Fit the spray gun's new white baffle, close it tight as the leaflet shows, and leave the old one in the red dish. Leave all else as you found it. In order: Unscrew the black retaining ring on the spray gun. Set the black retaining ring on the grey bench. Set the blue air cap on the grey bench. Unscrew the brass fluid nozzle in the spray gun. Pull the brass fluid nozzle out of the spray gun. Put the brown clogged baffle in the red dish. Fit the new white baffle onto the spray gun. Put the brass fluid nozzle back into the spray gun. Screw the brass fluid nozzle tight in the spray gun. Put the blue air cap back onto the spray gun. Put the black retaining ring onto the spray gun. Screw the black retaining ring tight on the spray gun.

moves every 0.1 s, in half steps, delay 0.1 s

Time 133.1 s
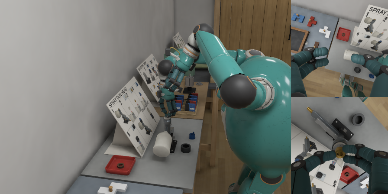C521 R516631547501600500546500411012t500485629i512513630m488514630e552575612 L513579496444583502503500600042t500531629i512471630m488471630e558558426

R500502500500544502500
R500502500500552500500
R500502500500554500500
R500502500500554500500
R500502500500554502500
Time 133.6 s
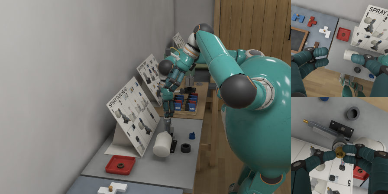C521 R516631547500600500506500400012t500485629i512513630m488514630e552575612 L513579496444583502503500600042t500531629i512471630m488471630e558558426

R499502498500554502500
R499502498500554500500
R498502500500554500500
R498502500500554500500t500509495i500491495m500491494
R498504500500552502500
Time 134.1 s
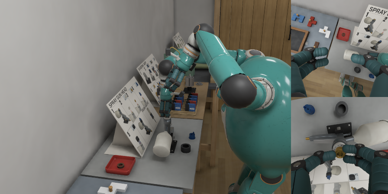C521 R516631547500600500457500410012t500485629i512513630m488514630e552575612 L513579496444583502503500600042t500531629i512471630m488471630e558558426

R499504498500554502500e500490500
R498502500500554500500
R498502500500552500500t500511495i500490495m500490493
R498502500500552500500m500489493
R498502500500554502500
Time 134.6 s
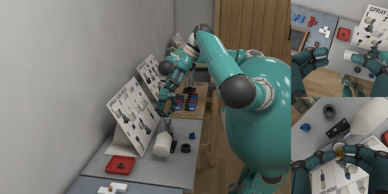C521 R516631547500600500419500441012t500484629i512513630m488514630e552573611 L513579496444583502503500600042t500531629i512471630m488471630e557559426

R498504500500554502500
R498504500500554500500e502492499
R498504500500554500500
R498504500500554502500
R498504500500554502500
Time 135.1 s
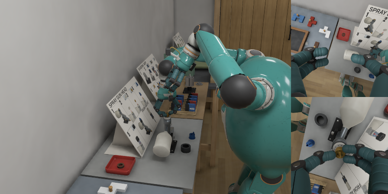C521 R516631547500600500401500487012t500484629i512513630m488514630e553571611 L513579496444583502503500600042t500531629i512471630m488471630e557559426

R496504499500554500500
R496504499500552500500
R496504499500552502500e502490499
R496504499500554502500
R496504499500554500500
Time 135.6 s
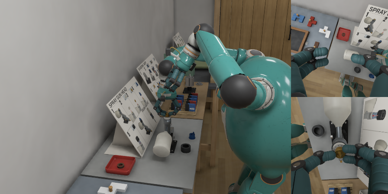C521 R516631547500600500407500536012t500484629i512513630m488514630e553570611 L513579496444583502503500600042t500531629i512471630m488471630e557558426

R496504499500554500500
R496504499500554502500
R496504501500554502500
R496504501500554500500e501490496
R496504501500554500500
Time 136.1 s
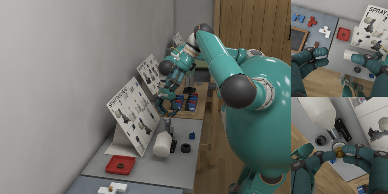C521 R516631546500600500436500577012t500484629i512513630m488514630e553568610 L513579496444583502503500600042t500531629i512471630m488471630e557559426

R496504501500554500500
R496504501500554500500
R496504501502552500500
R496504501502554500500
R496504501500552502500
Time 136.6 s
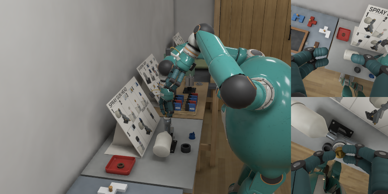C521 R516631546500600500480500598012t500484629i512513630m488514630e554567610 L513579496444583502503500600042t500531629i512471630m488471630e557559426

R496504501500542502500e502490499
R496504501500532500500
hold
R498504501500506500500
hold
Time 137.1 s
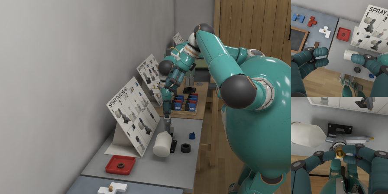C521 R516631546500600500509500600012t500484629i512513630m488514630e554565610 L513579496444583502503500600042t500531629i512471630m488471630e557559426

hold
R498504501500498500500t500507497i500493497m500492495
R500504502500496500500t500502499i500498499m500498499
Rt500499500i500501500m500501500
R500504502500494498500t500497500i500503500m500503500
R500504502500458498500t500496500i500504500m500504500
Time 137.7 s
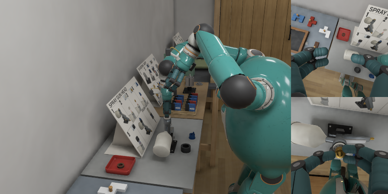C521 R516631546500600500509500600013t500483629i512513630m488514630e554565610 L513579496444583502503500600042t500531629i512471630m488471630e557559426

R502502500500418498500t500496500i500505500m500505500
R502500500500400500500t500497500e497510503
R500500500500396500500i500503500
R500500500500396500500
R500500500500396500500
